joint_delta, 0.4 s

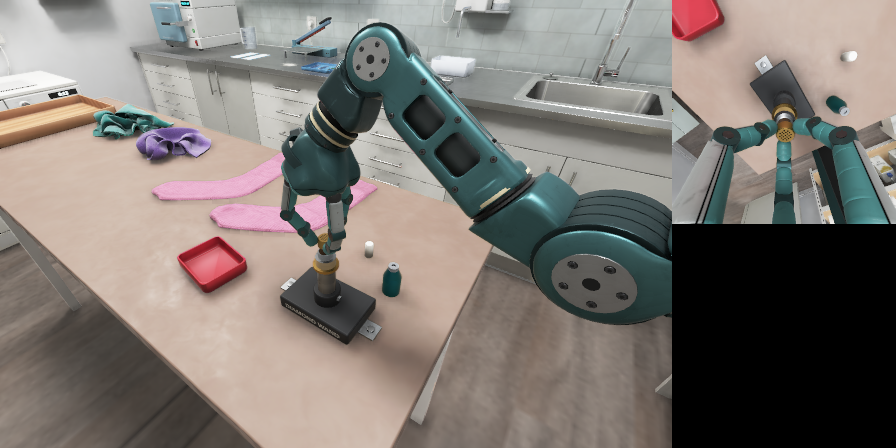R joints 13 49 75 22 -90 151, 649 -85 159, 0 0 -100, -92 -40 0, 20, tips 0 -18 153, 18 11 153, -14 8 153. Torso joints 845. Base. Camera 442 226 460, 41 -69 -60, -86 -50 -2

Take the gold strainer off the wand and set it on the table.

R500507504503489500483t500509497i491495496m507496495 B500500500
